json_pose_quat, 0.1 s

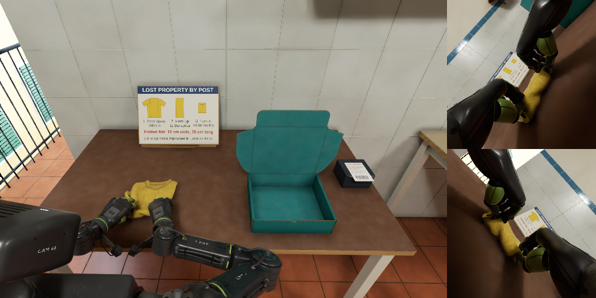R 477 -61 832, 62 0 -78, 69 47 55, 0, tips 20 46 122, 21 62 127, 4 56 126, -12 50 122, -27 52 109. L 476 57 830, 62 0 -78, -69 47 -55, 0, tips 14 -54 118, 23 -61 126, 4 -58 126, -13 -51 122, -27 -53 109. Base. Camera -121 -309 1572, 80 2 -60, 2 -100 -1
{"right": {"position": [0.477, -0.061, 0.832], "rotation": [0.283, 0.485, 0.810, 0.171], "gripper": 0.000, "thumb": [0.020, 0.046, 0.122], "index": [0.021, 0.062, 0.127], "middle": [0.004, 0.056, 0.126], "ring": [-0.012, 0.050, 0.122], "little": [-0.027, 0.052, 0.109]}, "left": {"position": [0.476, 0.057, 0.830], "rotation": [0.283, -0.486, 0.809, -0.170], "gripper": 0.000, "thumb": [0.014, -0.054, 0.118], "index": [0.023, -0.061, 0.126], "middle": [0.004, -0.058, 0.126], "ring": [-0.013, -0.051, 0.122], "little": [-0.027, -0.053, 0.109]}, "base": [0.000, 0.000, 0.000]}

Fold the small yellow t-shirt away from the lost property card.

{"right": {"position": [0.477, -0.062, 0.831], "rotation": [0.280, 0.486, 0.811, 0.170], "thumb": [0.017, 0.060, 0.116], "index": [0.020, 0.044, 0.121], "middle": [0.004, 0.049, 0.122]}, "left": {"position": [0.474, 0.057, 0.830], "rotation": [0.278, -0.488, 0.811, -0.166], "thumb": [0.021, -0.077, 0.102], "index": [0.020, -0.034, 0.114], "middle": [0.005, -0.044, 0.119]}}
